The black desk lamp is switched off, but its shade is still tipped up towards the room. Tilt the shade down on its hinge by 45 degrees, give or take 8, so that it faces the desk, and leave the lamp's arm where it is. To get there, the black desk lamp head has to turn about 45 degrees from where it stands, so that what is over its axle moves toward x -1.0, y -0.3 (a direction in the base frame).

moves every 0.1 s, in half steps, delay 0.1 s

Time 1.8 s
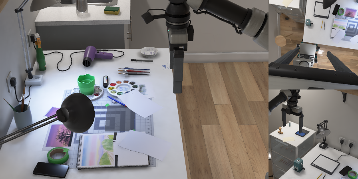C533 R526670527500600500500500600128e601642511

hold
R484504501504496504500
R456510502507488512500
R428516503513480521500
R408518504517474525500
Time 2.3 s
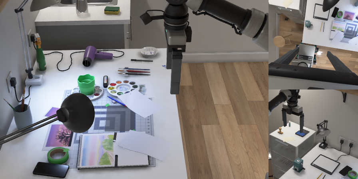C533 R522671527496600502497498600128e601642511

R400520506519470529500
R396520506521470529500
R396520506521470531500
R394520504521470531500
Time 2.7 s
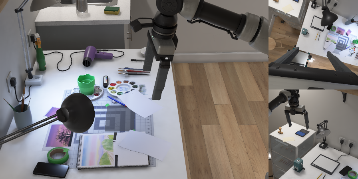C533 R506675528480597511482485597128e599642510

R394522504521468531500
R394522504521468531500
R394522504521470531500
R396522504521470533500
